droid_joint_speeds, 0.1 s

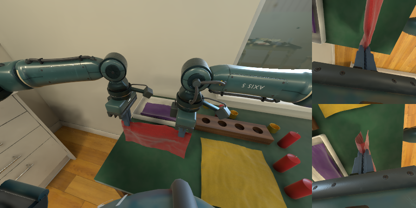R joints 98 22 -88 111 -81 92 6, 364 -26 167, 0 0 -100, -99 10 0, 2. L joints 102 50 -92 121 100 -91 -25, 377 174 166, 0 -1 -100, -100 9 0, 2. Torso joints 312. Base. Camera 114 16 482, 77 15 -62, 19 -98 0

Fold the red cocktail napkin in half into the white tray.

[0.09, -0.02, 0.09, -0.07, 0.11, 0.09, -0.04, 1.00, 0.10, 0.00, 0.10, -0.04, 0.15, -0.13, -0.02, 0.95, 0.000, 0.000, 0.000, 0.00]
